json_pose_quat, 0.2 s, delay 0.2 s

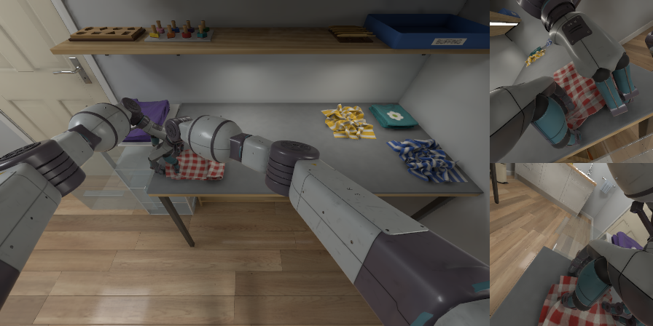R 708 343 821, -1 -4 -100, 8 100 -4, 50, tips 20 22 153, 30 93 154, 6 92 154. L 823 362 821, -1 -3 -100, -2 100 -3, 50, tips 21 -21 153, 30 -92 155, 6 -92 155. Base. Head 0 49. Camera 159 -1 1495, 66 0 -75, 0 -100 0
{"right": {"position": [0.708, 0.343, 0.821], "rotation": [0.004, -0.039, -0.999, 0.019], "gripper": 0.050, "thumb": [0.020, 0.022, 0.153], "index": [0.030, 0.093, 0.154], "middle": [0.006, 0.092, 0.154]}, "left": {"position": [0.823, 0.362, 0.821], "rotation": [0.006, 0.008, -1.000, 0.016], "gripper": 0.050, "thumb": [0.021, -0.021, 0.153], "index": [0.030, -0.092, 0.155], "middle": [0.006, -0.092, 0.155]}, "base": [0.000, 0.000, 0.000], "head": [-0.001, 0.851]}

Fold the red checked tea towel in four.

{"right": {"position": [0.708, 0.339, 0.817], "gripper": 0.044, "thumb": [0.021, 0.022, 0.153], "index": [0.030, 0.087, 0.154], "middle": [0.006, 0.086, 0.154]}, "left": {"position": [0.823, 0.357, 0.817], "rotation": [0.007, 0.008, -1.000, 0.020], "gripper": 0.029, "thumb": [0.022, -0.026, 0.153], "index": [0.030, -0.083, 0.155], "middle": [0.006, -0.084, 0.155]}, "head": [-0.003, 0.851]}
